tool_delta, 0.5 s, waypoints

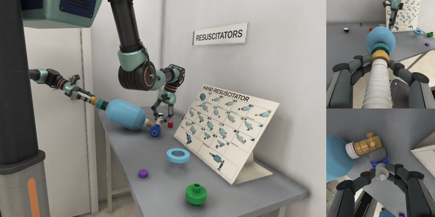R -3 303 948, -27 96 1, 90 26 -35, 17, tips 0 -16 144, 12 17 145, -12 17 145. L -371 244 1041, 88 46 -10, -5 -11 -99, 32, tips 0 24 144, 12 -25 146, -12 -24 146. Base. Camera 396, 1 25 97, 100 -4 0

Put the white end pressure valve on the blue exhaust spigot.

R500499513500500500485t500533481i500467482m500468482 L500500500500500500485t500462480i500533486m500531486 B500500500
